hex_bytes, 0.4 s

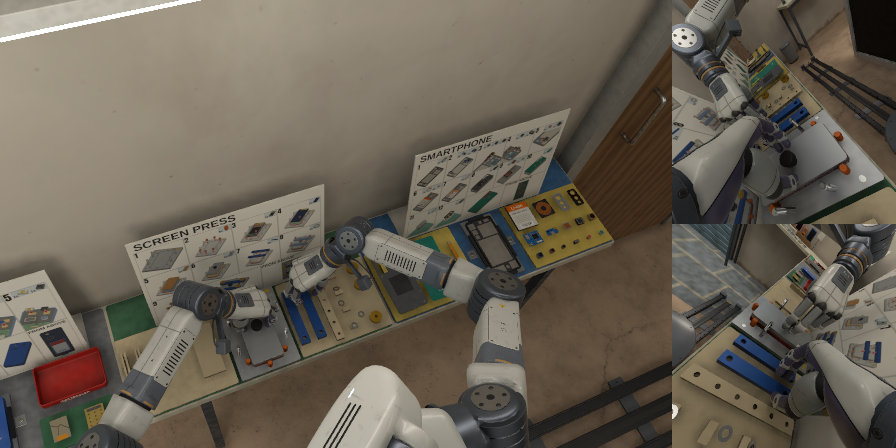R 46 1363 616, -2 100 -1, -92 -2 -39, 25, tips 15 27 124, 24 66 126, 6 67 125, -10 40 66, -22 39 59. L -68 1349 533, 3 100 1, -92 4 -39, 38, tips 14 -20 124, 24 -73 125, 7 -74 125, -10 -40 66, -21 -39 59. Base. Camera 1404, 7 86 51, 100 -8 0

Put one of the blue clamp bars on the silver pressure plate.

8047FA8C6800800800BE0800800800800800800800800800800800800800800800800800800800800800997800800800800800800800800800800800800800800800800800800
